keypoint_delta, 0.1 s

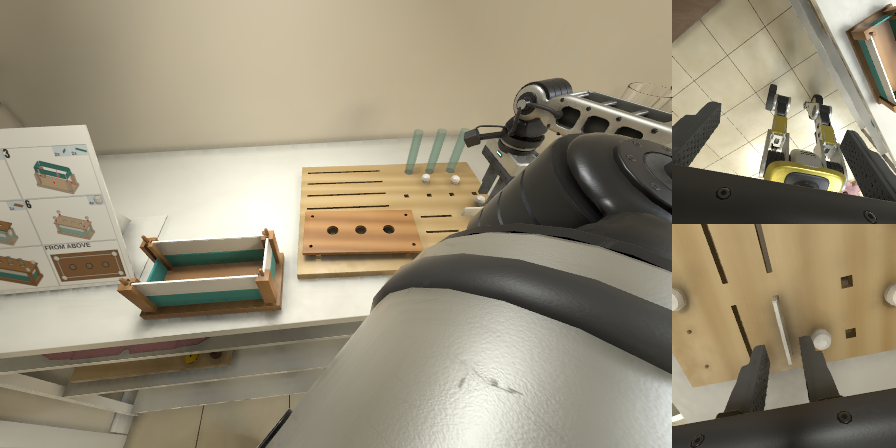R 343 399 447, 0 100 0, -6 0 100, 29. L -358 80 4, 0 100 0, 65 0 76, 110. Base. Head -49 48. Camera 1334, 0 74 67, 100 0 0

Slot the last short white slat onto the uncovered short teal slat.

R499506500500500500500500500 B500500500
